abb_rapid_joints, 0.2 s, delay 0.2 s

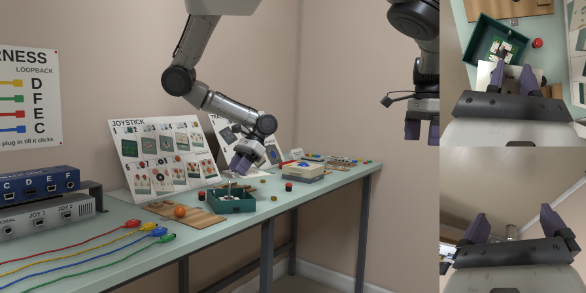R joints 59 -6 -88 50 62 -75 60, 537 87 247, 0 0 -100, 0 100 0, 94. L joints -33 22 2 99 40 -101 28, 70 326 113, -55 -29 -78, -46 89 0, 31. Torso joints 735. Base. Camera -45 -825 362, 5 99 -15, 100 -5 1
T_ROB_R: MoveAbsJ [58.6,-5.7,-88.0,50.4,62.1,-74.5,59.5], vmax, fine, tool0;
T_ROB_R: g_MoveTo 94.0;
T_ROB_L: MoveAbsJ [-32.8,22.1,1.6,99.4,39.6,-100.7,27.8], vmax, fine, tool0;
T_ROB_L: g_MoveTo 31.0;
Set_torso [735.0];
Set_base [0.0,0.0,0.0];

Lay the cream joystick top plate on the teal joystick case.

T_ROB_L: MoveAbsJ [-40.7,5.2,18.7,103.9,47.8,-91.7,48.3], vmax, fine, tool0;
T_ROB_L: g_MoveTo 24.2;
Set_base [-0.1,-0.1,0.0];
